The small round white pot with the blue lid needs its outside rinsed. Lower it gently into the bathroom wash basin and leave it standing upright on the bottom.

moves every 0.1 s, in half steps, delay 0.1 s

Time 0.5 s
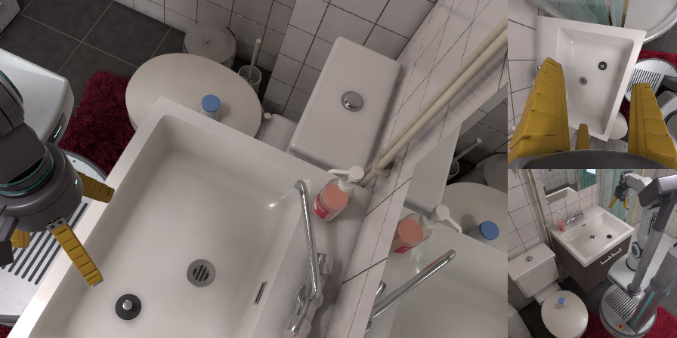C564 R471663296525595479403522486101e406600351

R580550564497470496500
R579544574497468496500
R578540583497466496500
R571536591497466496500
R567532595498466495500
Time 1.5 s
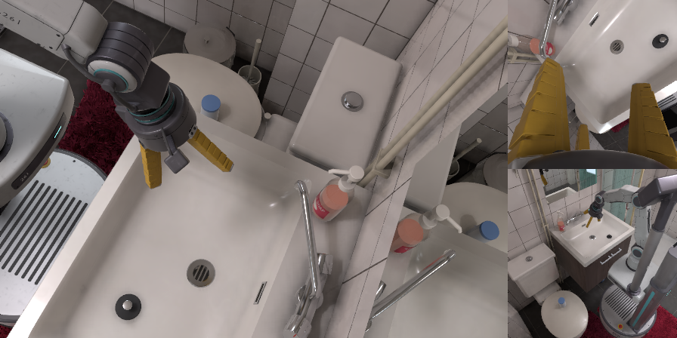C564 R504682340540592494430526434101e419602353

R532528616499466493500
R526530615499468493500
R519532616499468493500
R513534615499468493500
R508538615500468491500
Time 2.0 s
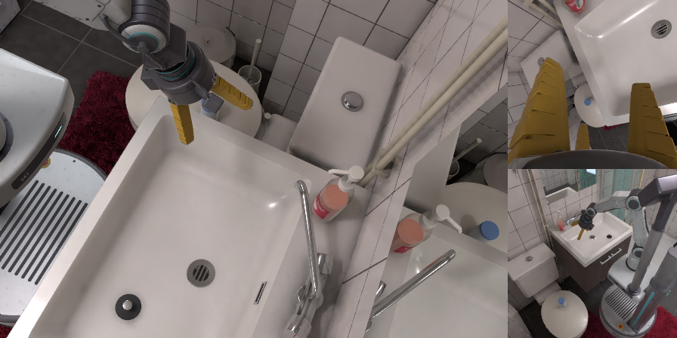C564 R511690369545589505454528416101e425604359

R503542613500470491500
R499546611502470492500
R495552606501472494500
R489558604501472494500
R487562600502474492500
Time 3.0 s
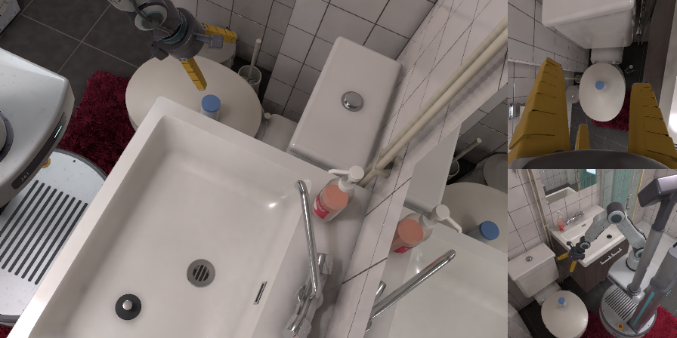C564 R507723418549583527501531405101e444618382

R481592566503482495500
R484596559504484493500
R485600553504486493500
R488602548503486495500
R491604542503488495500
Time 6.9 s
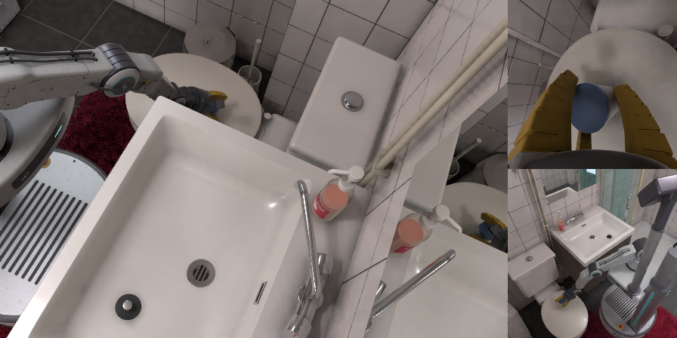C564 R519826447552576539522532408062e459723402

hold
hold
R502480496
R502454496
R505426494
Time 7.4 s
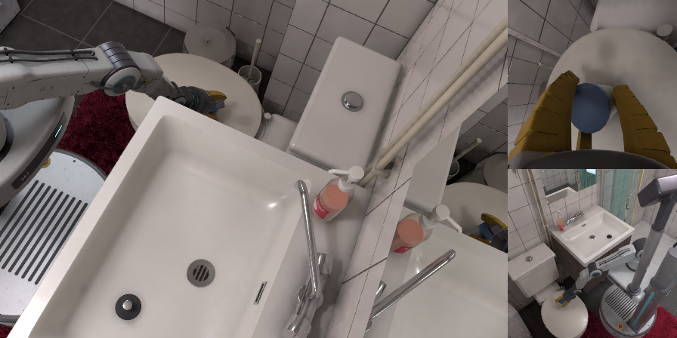C564 R519823447552576539522532408061e461717404

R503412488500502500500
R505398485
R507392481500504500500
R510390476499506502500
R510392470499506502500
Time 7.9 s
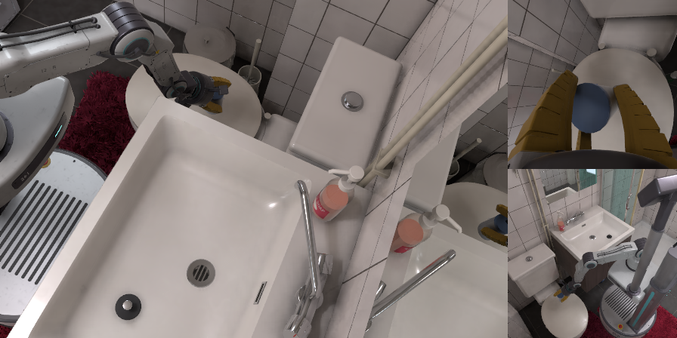C564 R520798444553576538520532407064e468687406

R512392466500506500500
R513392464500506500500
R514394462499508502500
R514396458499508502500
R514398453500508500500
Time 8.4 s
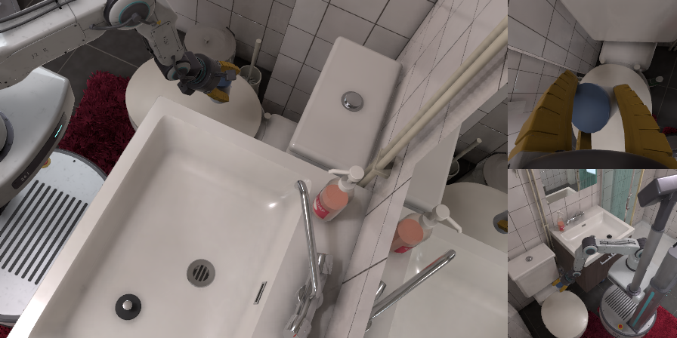C564 R523770435555576534514532406063e468660399

R514398449500510500500
R513400446500510500500
R515402443499510502500
R514404440499512502500
R512406435500512500490
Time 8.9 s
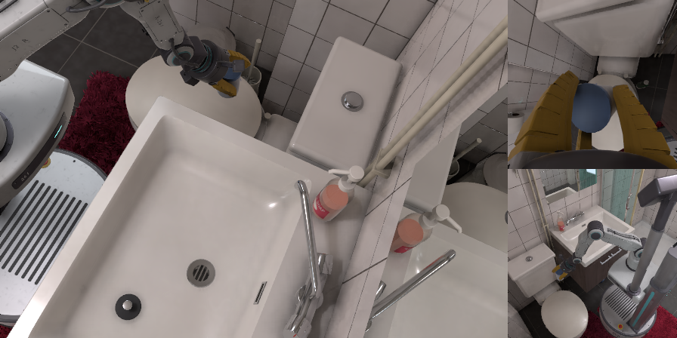C564 R526744422557576529506532405060e462637388

R510410429500514500500
R509414427500514500500
R509418422500514500500
R507420417499516502500
R506426411499516502500
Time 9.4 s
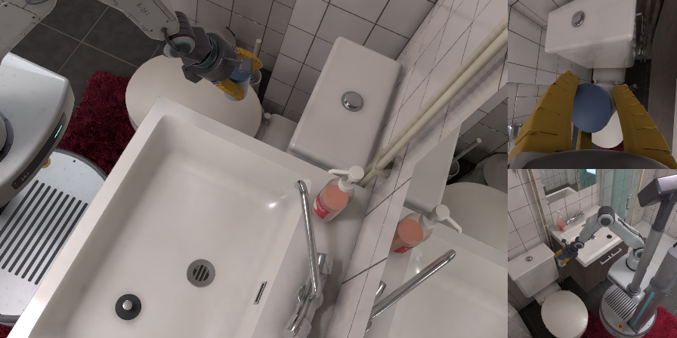C564 R528721404561576522494532406060e451621375

R501430407500518500500
R497438401500520500500
R495444397500520500500
R490456393500522500500
R484466387499522502500
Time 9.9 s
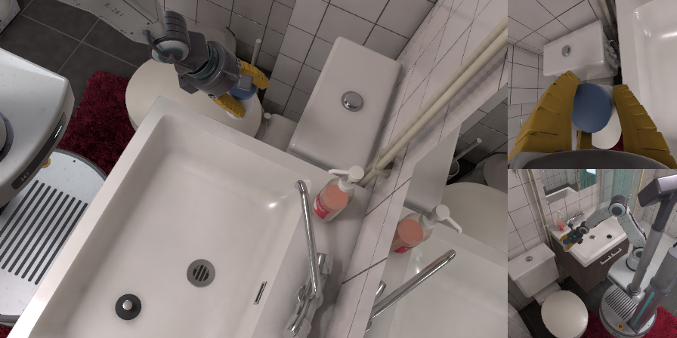C564 R527704380563577511478532408060e440611363

R478480387499524502500
R473494387500524500500
R469512387500524500500
R464528391500524500500
R462546399500522500500
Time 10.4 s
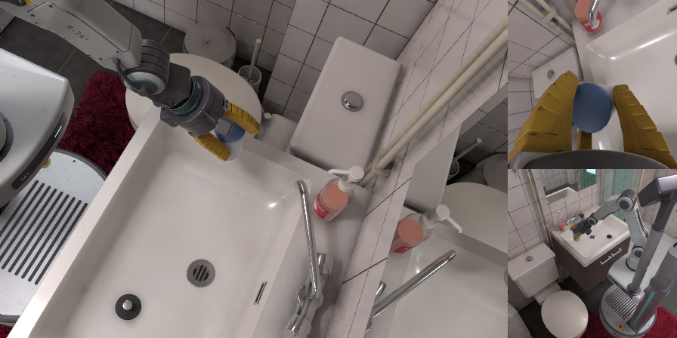C564 R520702353564577498458532415060e435608355

R462562410500520500500
R464574422499518502500
R470578439500514500500
R477576455500510500500
R482570469500508500500
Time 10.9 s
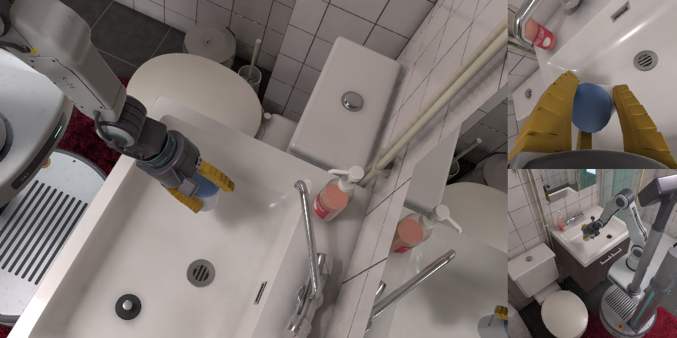C564 R512720334562577487445532423060e446615347

R488560479
R492552485500504500500
R495540493
R497530496
R498516499
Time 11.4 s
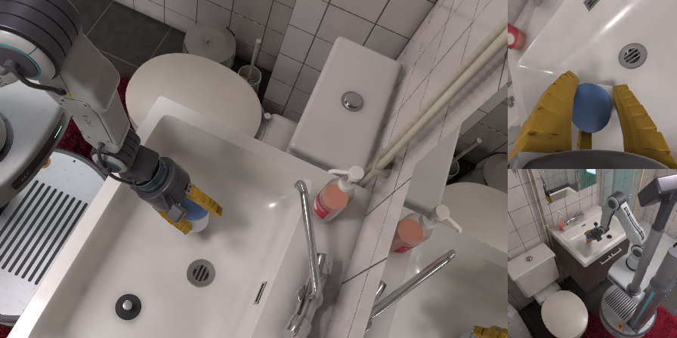C564 R509734330562577485442532425060e456623343

hold
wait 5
R499500497
hold
hold
hold
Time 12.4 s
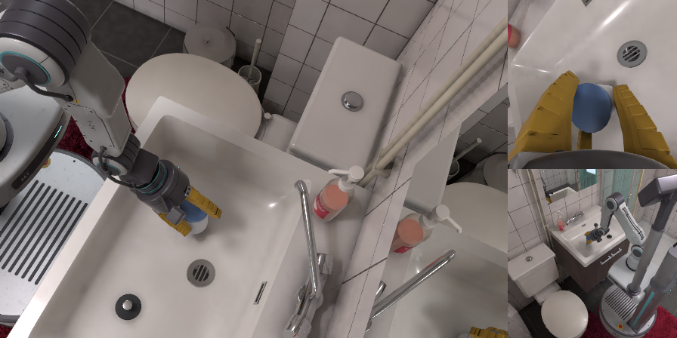C564 R509735330562577485442532425060e456624343

R498502499
R498506499
R500510500
R501510498
R499510497
R499510497
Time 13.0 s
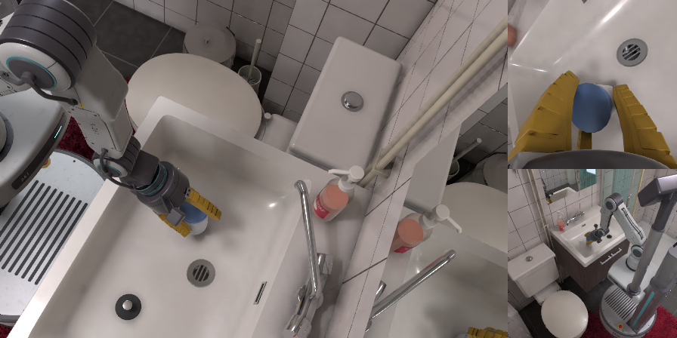C564 R509738330562577485442532425060e458626342

R498510499
R500508500
R500508500
R498506499
R498500499
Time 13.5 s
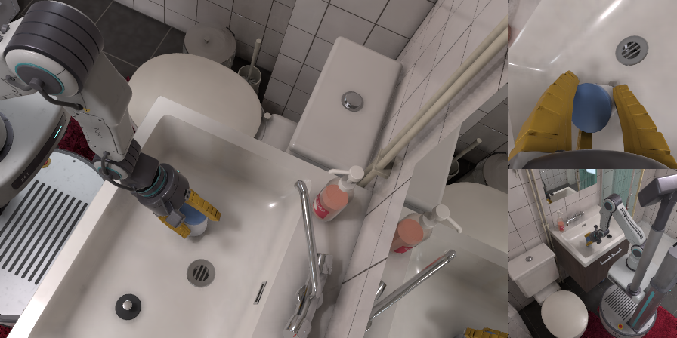C564 R509740330562577485442532425060e460627342

hold
hold
hold
hold
hold
R501500498500500500517
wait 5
R498498499500500500524
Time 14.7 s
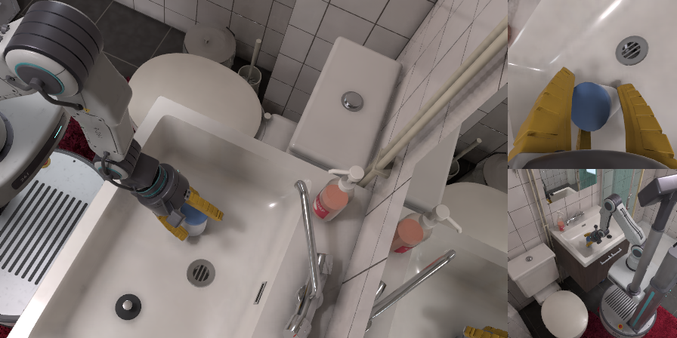C564 R509740330562577485442532425077e460627342

R491486500
R483470503
R476450504501500503500
R473434505502500505500
R473420505502500505500
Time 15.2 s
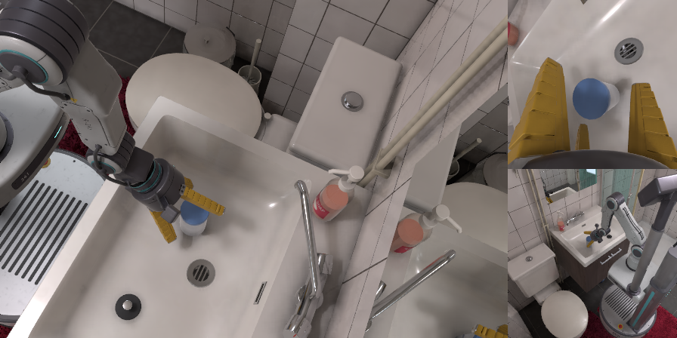C564 R506732331561578485442531425101e450618344

R473414505502500505500
R479414503502500505500
R484418501502500505500
R489428499500500504500
R493440501
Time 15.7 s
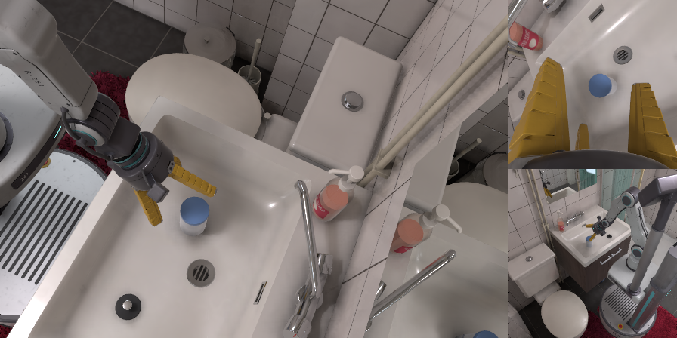C564 R500710332557581486440529425101e427605350

R497464501
R498486499
hold
hold
hold
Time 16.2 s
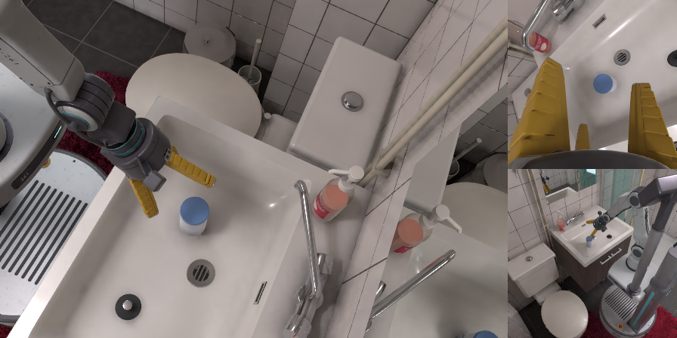C564 R499703332557581486440529425101e422603351

hold
hold
hold
R501500498
hold
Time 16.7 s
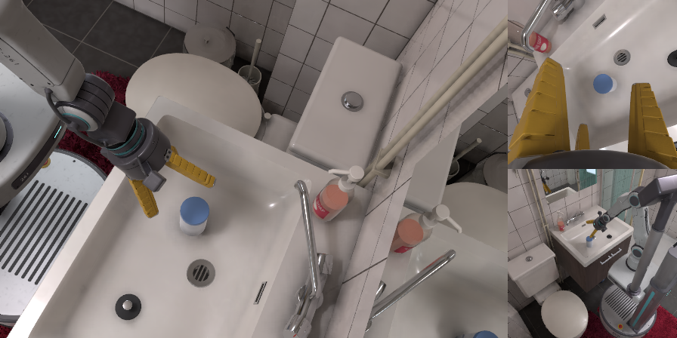C564 R499703332557581486440529425101e422603351

hold
hold
hold
hold
hold
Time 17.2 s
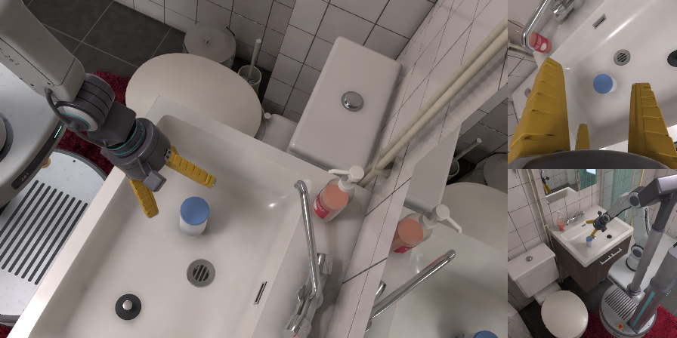C564 R499703332557581486440529425101e422603351

done
